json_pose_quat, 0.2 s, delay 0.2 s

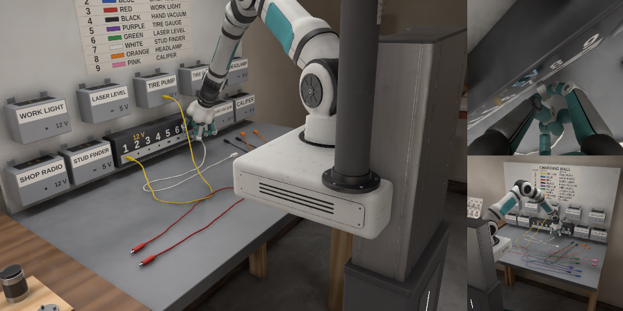R 744 -240 76, 53 1 -85, -85 0 -53, 39, tips 0 28 100, 14 -1 145, 16 22 108, -16 22 108, -15 -2 146. Base. Camera -287 733 526, 61 -71 -36, -77 -63 -5
{"arm": {"position": [0.744, -0.240, 0.076], "rotation": [0.197, -0.681, 0.679, -0.191], "gripper": 0.039, "thumb": [0.000, 0.028, 0.100], "index": [0.014, -0.001, 0.145], "middle": [0.016, 0.022, 0.108], "ring": [-0.016, 0.022, 0.108], "little": [-0.015, -0.002, 0.146]}, "base": [0.000, 0.000, 0.000]}

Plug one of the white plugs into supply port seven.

{"arm": {"position": [0.752, -0.241, 0.077], "rotation": [0.198, -0.682, 0.678, -0.190], "gripper": 0.038, "index": [0.002, -0.001, 0.139], "ring": [-0.016, 0.022, 0.109], "little": [-0.003, -0.001, 0.140]}}
